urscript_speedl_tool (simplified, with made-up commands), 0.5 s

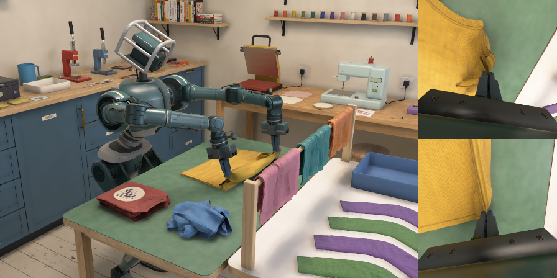R 77 695 1555, 25 96 -15, 80 -29 -52, 2. L 298 668 1770, 9 99 -6, 84 -11 -52, 3. Base. Camera 1534, 0 33 94, 100 0 0

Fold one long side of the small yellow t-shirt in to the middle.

right: speedl(in_tool([0.000, 0.058, 0.018, 0.16, 0.00, 0.00]), a=5)
right: rq_move(254)
left: speedl(in_tool([0.006, 0.049, 0.043, -0.37, 0.00, 0.00]), a=5)
left: rq_move(252)
set_base([0.000, 0.000, 0.000])
